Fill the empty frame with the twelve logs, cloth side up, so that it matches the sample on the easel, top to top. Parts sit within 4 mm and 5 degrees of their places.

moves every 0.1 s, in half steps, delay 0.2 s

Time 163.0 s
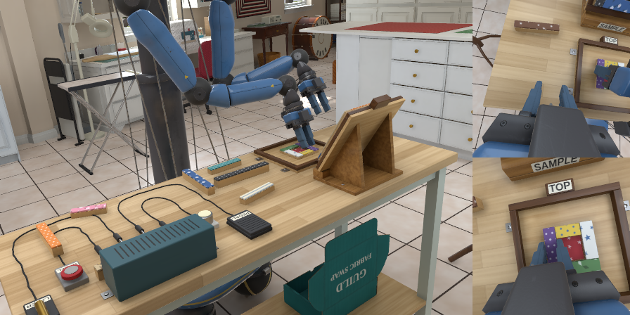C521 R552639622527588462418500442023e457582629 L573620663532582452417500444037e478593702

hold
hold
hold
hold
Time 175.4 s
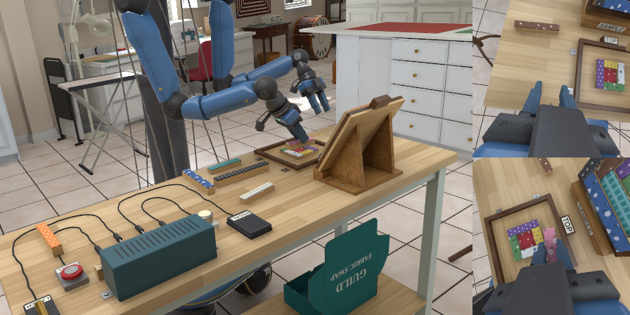C521 R548624602548583528551500414023e443589610 L573620663532582452417500444037e478593702

R534518528500488500500
R518514514
R504510505
hold
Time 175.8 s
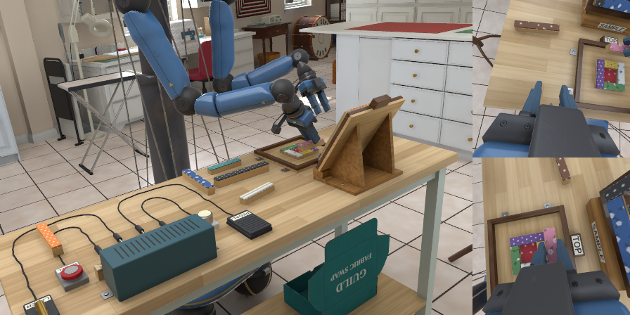C521 R555628607545583532558500418023e451585610 L573620663532582452417500444037e478593702

hold
hold
hold
R500512500502500499500
R501526502
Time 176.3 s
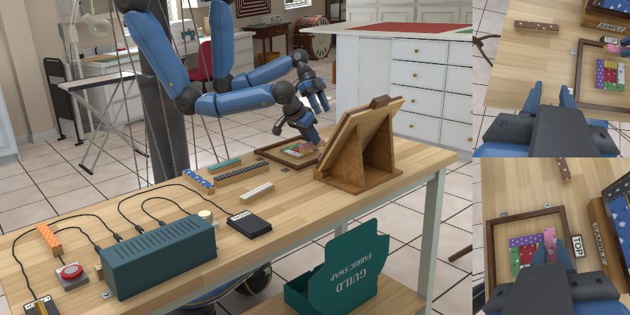C521 R554628607545583532558500418023e451586610 L573620663532582452417500444037e478593702

R501530502
R499528503
R495522504
R495514507
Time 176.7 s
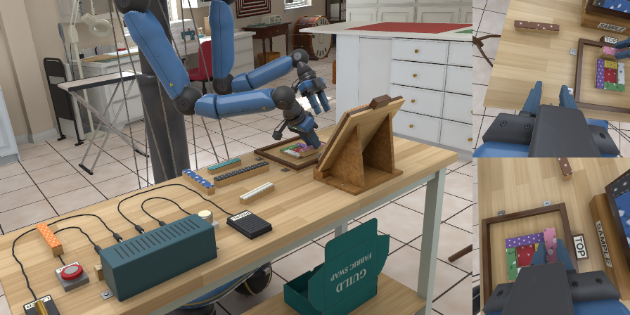C521 R555634607546583533558500418023e451586610 L573620663532582452417500444037e478593702

R496508506
R499506503500500500514
hold
hold
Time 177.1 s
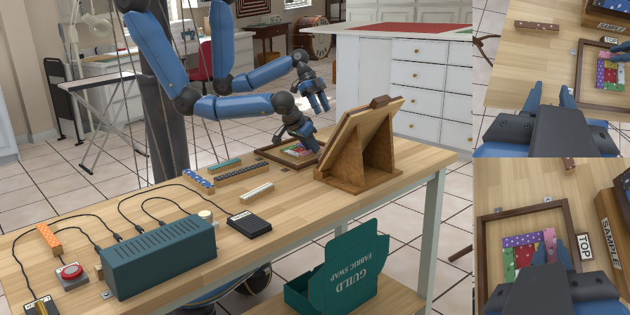C521 R554637608546583532558500418023e450586610 L573620663532582452417500444037e478593702

hold
hold
hold
hold
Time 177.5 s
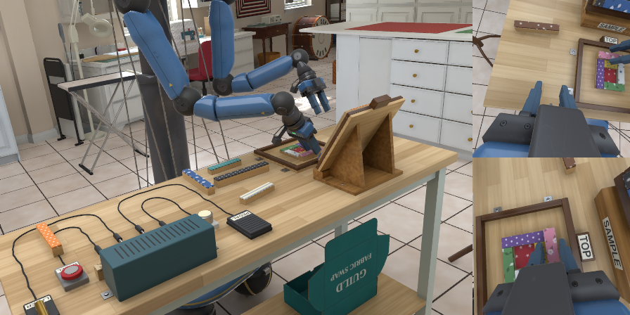C521 R554637608546583533558500418037e450586610 L573620663532582452417500444037e478593702

hold
R498486501 L487502477500504500504
R493470499500500500504 L474502450500510500500
R470466492 L460502426500520500500
R441468488 L453504412499528498500
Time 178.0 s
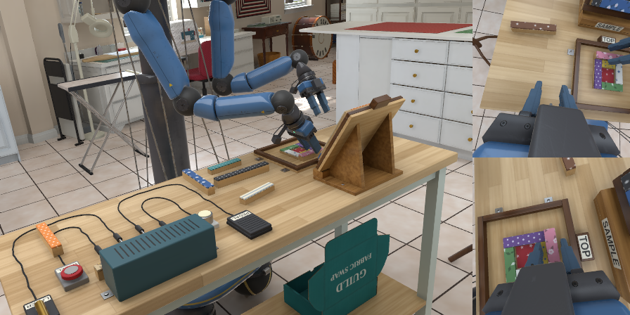C521 R553634608546583533558500418037e449586610 L570620658530582451415500447039e477593702

R417476485 L448504407499532498500
R405482482498500501500 L448504405500534500500
R400488482 L448504405498536501500
R400492482 L448504407498536501500
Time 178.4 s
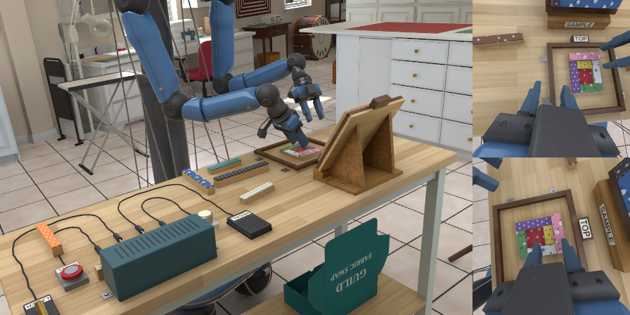C521 R534628605546583532557500418041e435591613 L558621636517582445404501471041e479593704

R400494482501500502500 L448504407498534501500
R398496483 L450502406498534501500
R398496483499498503500 L448504407500536500500
R398498483 L448504407500536500500
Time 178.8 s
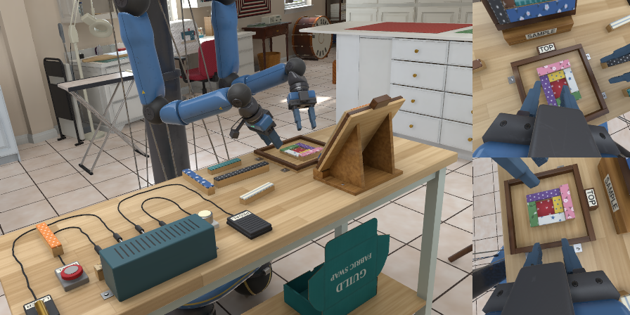C521 R512626601545583532557500418041e418594618 L546622615502582442400500497041e486594701

R397500481 L448504407498534501500
R398502483499500503500 L448502407498534501500
R398502483 L449502409498534501500
R401504483 L449504409500534500500
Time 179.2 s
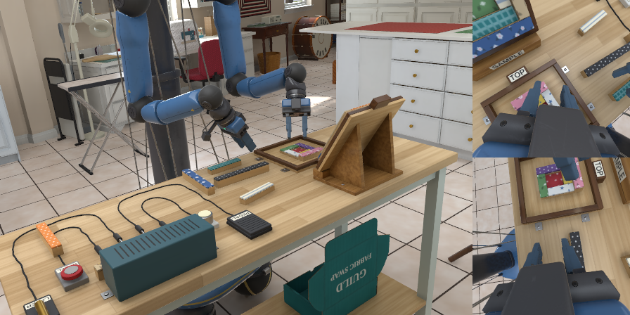C521 R490626597544584531558500418041e405593628 L535623595487582444403500523041e494593692

R411506485 L449504409500534500500
R426508489 L449504409498534501500
R451510495 L450506411498534501500
R474510497 L450506411500534500500
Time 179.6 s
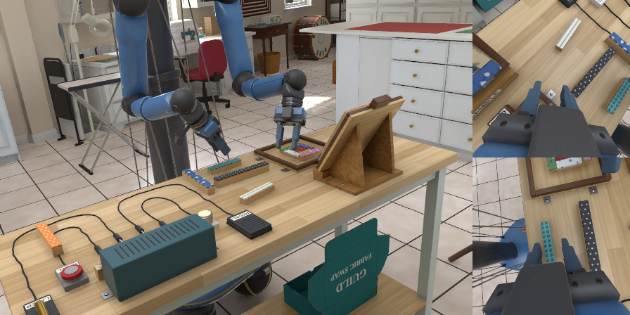C521 R472627595544584531558500418041e400590640 L523625575473581449412500547041e500589677

R490506498 L450506411500534500500
L451506413498534501500
L456508423498528501500
L465508437500518500500
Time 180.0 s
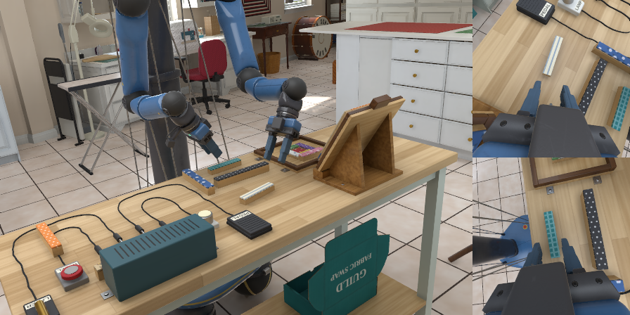C521 R470628594544584531558500418041e400590642 L512627556460581457426500568041e505581658

L477508458500508500500
L487506477
L494502492
hold
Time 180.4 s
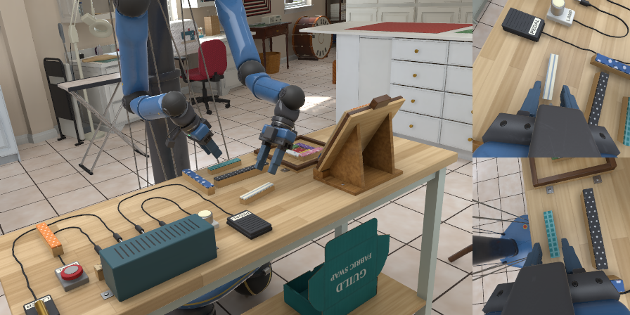C521 R470628594544584531558500418041e400590642 L507628548458581460430500572041e505574647

hold
hold
L489514487500502500500
L477530476
L471534472
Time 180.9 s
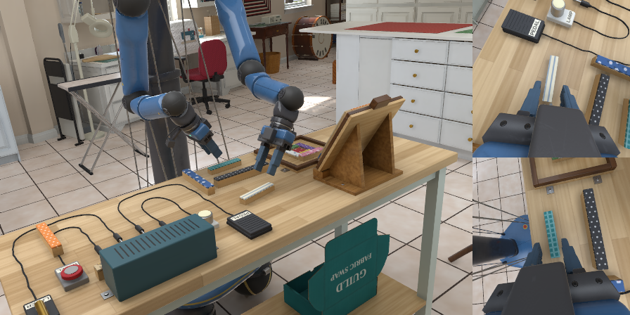C521 R470628594544584531558500418041e400590642 L507629548458581459430500572041e505573646

L474534473
L481528478
L487522486
L490514494
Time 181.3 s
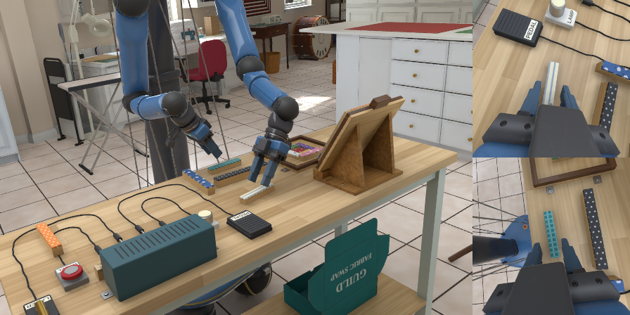C521 R470628594544584531558500418041e400590642 L501636542458581460431500572041e504567639

L496506497
L500502500
L500500500
L500500500500500500460
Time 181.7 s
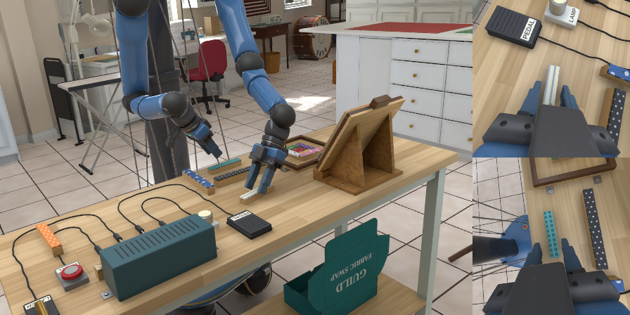C521 R470628594544584531558500418041e400590642 L499639540458581460431500572041e504566637

hold
hold
hold
hold
hold
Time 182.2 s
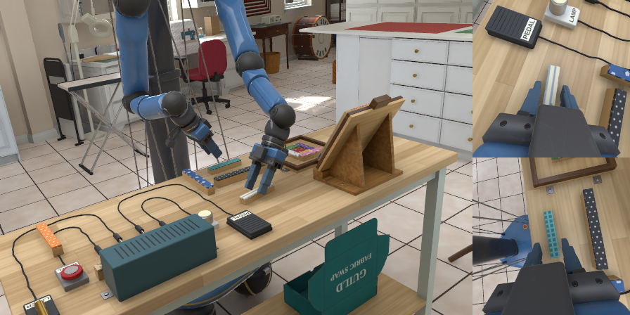C521 R470628594544584531558500418041e400590642 L499639540458581460431500572024e504565637

hold
hold
L500484500
L502466504
L506454517500494500500
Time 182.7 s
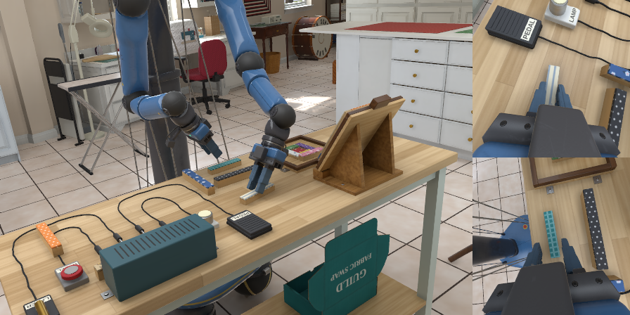C521 R470628594544584531558500418041e400590642 L500638540458581460431500572023e504566637

L514452533500484500500
L521460543498474501500
L524470549498468501500
L525480552500464500500
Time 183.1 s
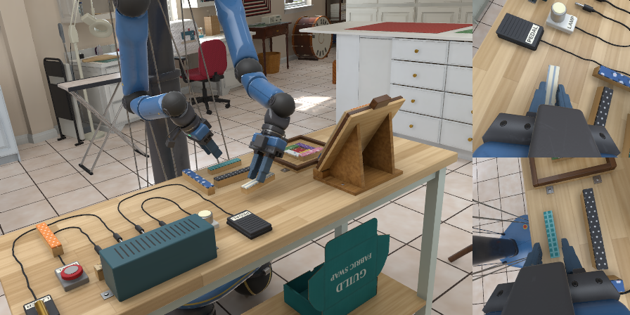C521 R470628594544584531558500418041e400590642 L502629545462581456425500566023e502576649

L525484552500464500500
L527486551500464500500
L528490553501464502500
L526492554501464502500
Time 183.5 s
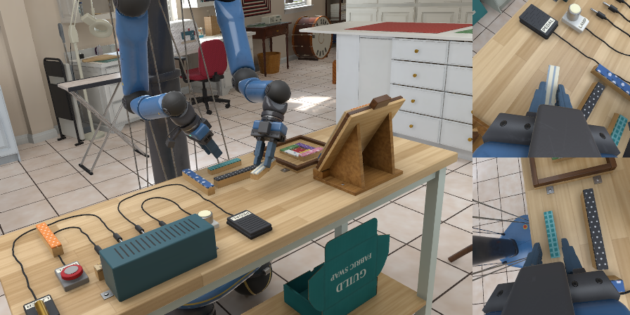C521 R470628594544584531558500418041e400590642 L508625556475581447410501544023e498586665

L526492554500464500500
L529494555500464500500
L529496555500464500500
L529496555500464500500
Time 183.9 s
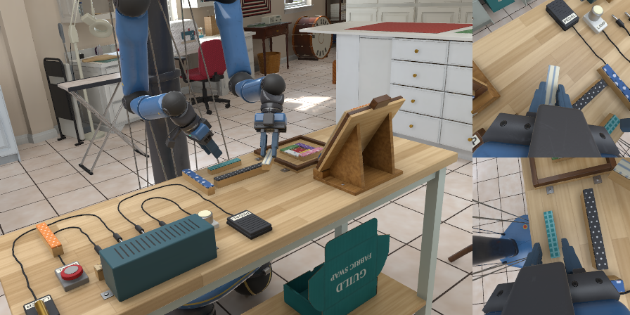C521 R470628594544584531558500418041e400590642 L515623570491581442401500514023e494591678

L527498556500464500500
L527500556500464500500
L528500558502464499500
L528502558502464499500
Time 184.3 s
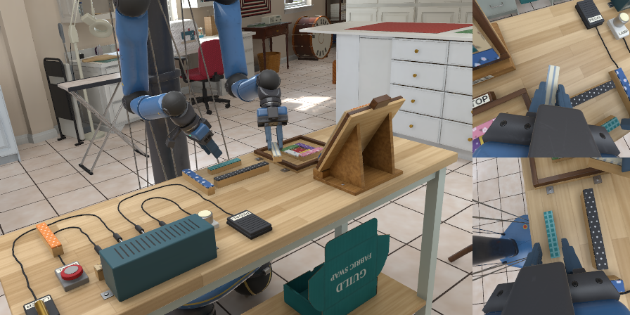C521 R470628594544584531558500418041e400590642 L520622581505581442401500490023e490593690

L528504558500464500500
L528506558500462500500
L527510556500464500500
L523514553500468500500
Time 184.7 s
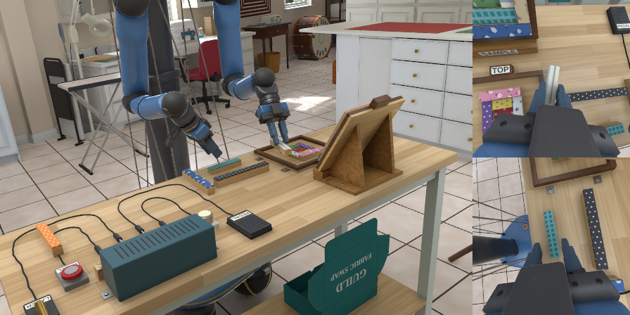C521 R470628594544584531558500418041e400590642 L527623595523581446409499459023e487594699

L520518546502474499500
L515520531502486499500
L507518514500494500500
L503510505
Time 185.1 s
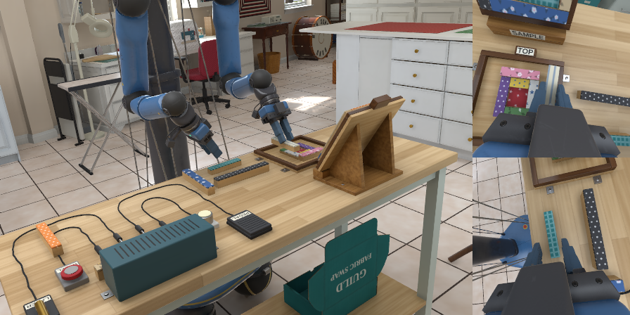C521 R470628595544584531558500418041e400590642 L531626604533581452417500444023e484593706

hold
hold
R513514509498500501500 L499514498
R527530518 L498528496
